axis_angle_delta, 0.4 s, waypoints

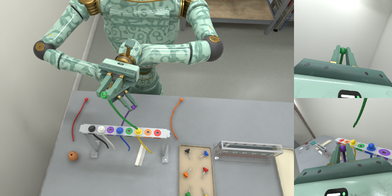R 498 1 371, 70 70 -13, 71 -71 0, 18. L 618 -39 664, 94 -23 25, -24 -97 -1, 18. Base. Camera 887 95 1109, -51 -4 -86, -7 100 0

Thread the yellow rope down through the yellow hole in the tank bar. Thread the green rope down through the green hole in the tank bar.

right position: 0.0 0.0 0.0; gripper: 0.0
left position: -1.2 -2.0 -2.0; rotation: -0.52 -0.85 0.03 0.4; gripper: 0.0
base: 0.0 0.0 0.0
